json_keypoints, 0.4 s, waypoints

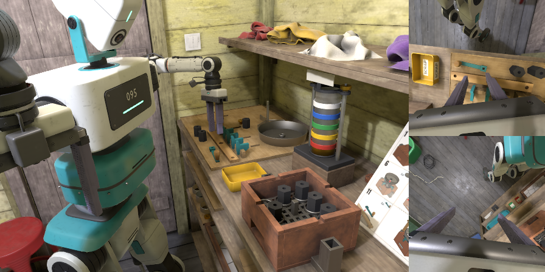R 240 -400 1137, 0 0 -100, 34 94 0, 128. L 234 432 948, 5 -15 -99, -73 67 -13, 53. Base. Camera 557 -632 1403, -30 87 -40, 95 30 -7
{"right": {"points": [240.4, -399.9, 1257.3, 214.9, -469.2, 1137.2, 265.3, -330.1, 1137.4]}, "left": {"points": [228.8, 450.1, 1066.6, 207.5, 456.5, 943.2, 261.0, 408.0, 953.0]}, "base": [0.0, 0.0, 0.000]}

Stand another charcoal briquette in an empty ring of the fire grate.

{"right": {"points": [240.5, -399.9, 1257.3, 215.0, -469.2, 1137.2, 265.4, -330.1, 1137.4]}, "left": {"points": [150.4, 549.6, 1041.3, 106.5, 544.6, 923.9, 170.9, 510.3, 924.0]}}
